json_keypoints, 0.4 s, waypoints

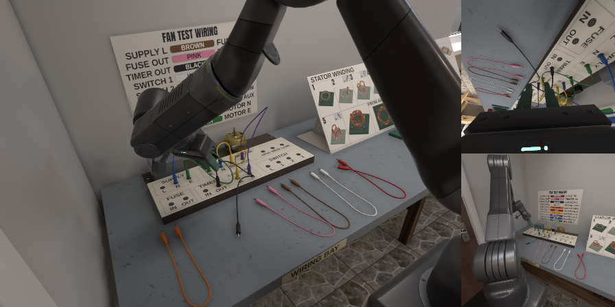R 577 230 975, 17 -50 -85, 87 48 -11, 24. Base. Camera 29 431 1335, 78 -38 -49, -48 -88 -9
{"arm": {"points": [557.2, 290.1, 1076.9, 558.3, 219.6, 977.3, 596.3, 240.6, 972.5]}, "base": [0.0, 0.0, 0.000]}

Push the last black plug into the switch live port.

{"arm": {"points": [551.8, 190.4, 1070.8, 513.9, 181.9, 955.2, 552.3, 201.8, 949.4]}, "base": [-0.1, 0.1, 0.000]}
